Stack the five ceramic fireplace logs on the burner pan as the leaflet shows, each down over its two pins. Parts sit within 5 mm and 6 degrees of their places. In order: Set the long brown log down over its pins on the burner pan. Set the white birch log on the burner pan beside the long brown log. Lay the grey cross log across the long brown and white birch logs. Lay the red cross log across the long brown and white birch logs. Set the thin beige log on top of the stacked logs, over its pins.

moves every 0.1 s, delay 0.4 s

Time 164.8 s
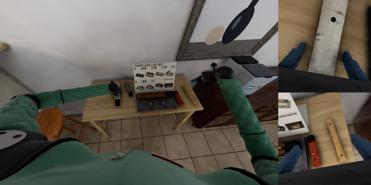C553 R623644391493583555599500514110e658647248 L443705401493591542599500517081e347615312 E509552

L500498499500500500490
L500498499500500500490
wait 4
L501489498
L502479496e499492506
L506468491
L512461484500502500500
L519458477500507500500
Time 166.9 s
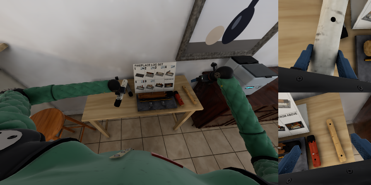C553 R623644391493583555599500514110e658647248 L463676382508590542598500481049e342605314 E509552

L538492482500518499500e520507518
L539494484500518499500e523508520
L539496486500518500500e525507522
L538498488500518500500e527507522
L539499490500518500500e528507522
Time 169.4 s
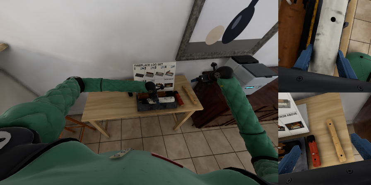C553 R623644391492583556599500514110e657647247 L544687368542591504511500401049e397617350 E509552

hold
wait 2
L499501498
L499504498
L499506499
L499506499501500499500
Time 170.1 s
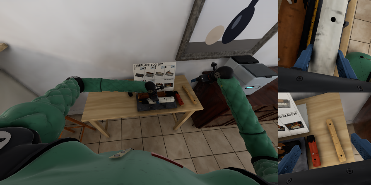C553 R622644391492583556599500514110e657647247 L543687368542591504511500401049e397617350 E509552

L499507499
L499508499
L499508499
L499507499
L499504499
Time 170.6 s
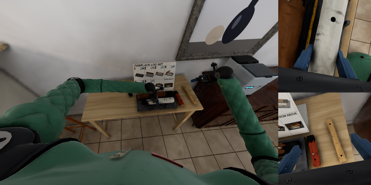C553 R622644391492583555599500514110e657647247 L543690368542591505511500401049e397619349 E509552

L498502499
hold
hold
L499500499500500500516
hold
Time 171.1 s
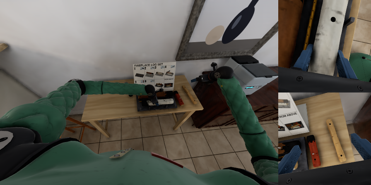C553 R622644391492583555599500514110e657647247 L544695368542591505511500401049e397621348 E509552

hold
hold
hold
hold
L498493499
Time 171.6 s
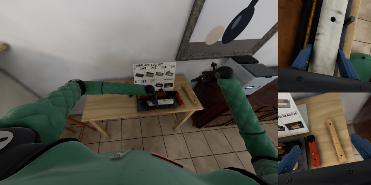C553 R623644391492583556599500514110e657647247 L543696368542591505511500401064e398621348 E509552

L497483499
L494472500e496485507
L488463500
L479459500500502500508
L470459501500505500500
L463461503500509501500
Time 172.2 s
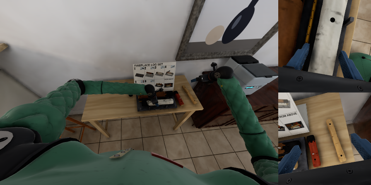C553 R622644391492583556599500514110e657647247 L543693368542591505511500401065e397620348 E509552

L458466504500514501500
L456472505499517502500
L455477508499519502500e471470496
L455480510500519502500e473472495
L454483513500519501500
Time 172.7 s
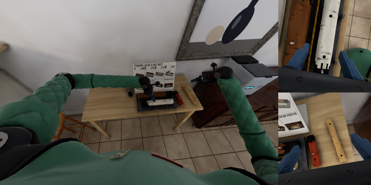C553 R622644391492583556599500514110e657647247 L531673369542591502504501400065e384608349 E509552

L454486516500519501500
L455489519500518502500
L455493522501518502500
L457495524501518501500
L458498527501519501500
